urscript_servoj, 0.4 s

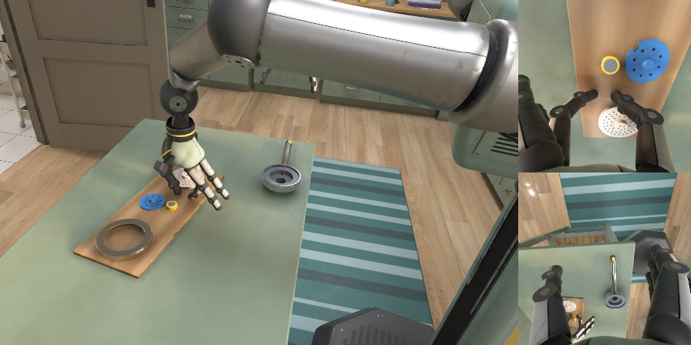R joints 128 43 -133 107 -68 21 -43, 516 -290 976, -1 0 -100, -98 -19 1, 126, tips 0 -75 145, 23 74 147, 0 74 147, -23 74 147. L joints 99 11 -126 70 -61 19 -32, 625 119 826, 0 1 -100, 100 -5 0, 18, tips 0 18 145, 23 -102 130, 0 -18 147, -23 -99 133. Torso joints 701. Base. Camera 243 717 1364, 27 -78 -56, -93 -36 6
servoj([2.2330, 0.7586, -2.3167, 1.8760, -1.1950, 0.3664, -0.7547]) # right
rq_move(0) # right
set_thumb([0.000, -0.075, 0.145]) # right
set_index([0.023, 0.074, 0.147]) # right
set_middle([0.000, 0.074, 0.147]) # right
set_ring([-0.023, 0.074, 0.147]) # right
servoj([1.7213, 0.1990, -2.1985, 1.2146, -1.0569, 0.3338, -0.5645]) # left
rq_move(218) # left
set_thumb([0.000, 0.018, 0.145]) # left
set_index([0.023, -0.102, 0.130]) # left
set_middle([0.000, -0.018, 0.147]) # left
set_ring([-0.023, -0.099, 0.133]) # left
set_torso([0.701])
set_base([0.000, 0.000, 0.0000])

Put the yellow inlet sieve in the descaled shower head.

servoj([1.7336, 0.2019, -2.1989, 1.2216, -1.0623, 0.3410, -0.5798]) # left
rq_move(188) # left
set_thumb([0.000, 0.030, 0.145]) # left
set_index([0.023, -0.102, 0.129]) # left
set_middle([0.000, -0.024, 0.147]) # left
set_ring([-0.023, -0.103, 0.128]) # left
set_base([0.000, 0.000, 0.0001])
